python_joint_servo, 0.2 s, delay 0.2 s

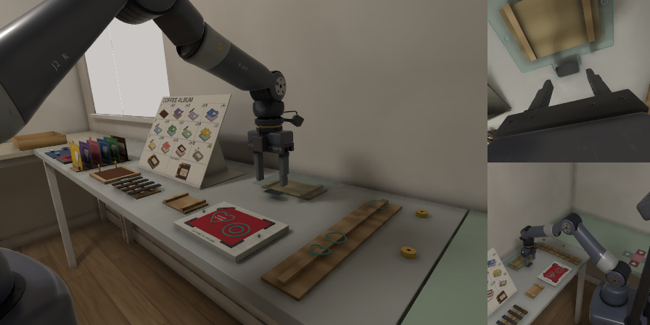R joints 13 60 54 0 67 3, 641 -131 57, -1 0 -100, -26 -96 1, 68. Torso joints 478. Base. Camera 18 -438 284, 82 51 -25, 51 -86 -6
arm.servo_j([0.221, 1.043, 0.936, -0.006, 1.167, 0.049])
arm.gripper.move(0.068)
torso.move(0.478)
base.move(0.000, 0.000, 0.000)

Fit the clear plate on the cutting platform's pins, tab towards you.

arm.servo_j([0.216, 1.080, 0.893, -0.004, 1.168, 0.053])
